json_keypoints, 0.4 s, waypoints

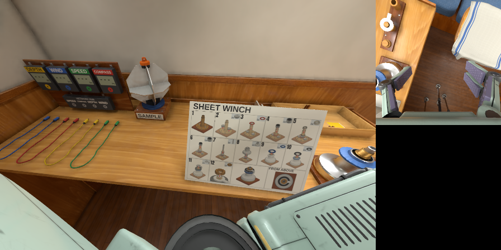R 542 -612 1107, 11 -21 -97, -78 -63 5, 111. Base. Camera 232 34 1338, 67 31 -67, 42 -91 0
{"arm": {"points": [529.4, -585.9, 1223.4, 593.1, -570.4, 1103.4, 491.0, -652.6, 1110.3]}, "base": [0.0, 0.0, 0.000]}

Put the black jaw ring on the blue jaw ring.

{"arm": {"points": [529.9, -584.4, 1224.2, 593.5, -569.0, 1104.1, 491.6, -651.5, 1111.4]}, "base": [20.2, 77.9, 0.000]}
